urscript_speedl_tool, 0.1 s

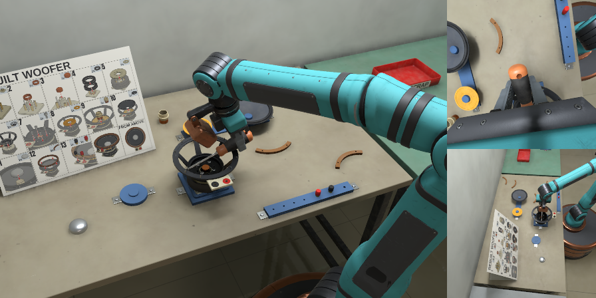R 60 775 912, 27 96 12, 40 0 -92, 33. Camera 901, 2 66 75, 100 -3 0

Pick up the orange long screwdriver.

speedl(in_tool([-0.001, 0.001, 0.006, 0.00, 0.00, 0.00]), a=5)
rq_move(156)
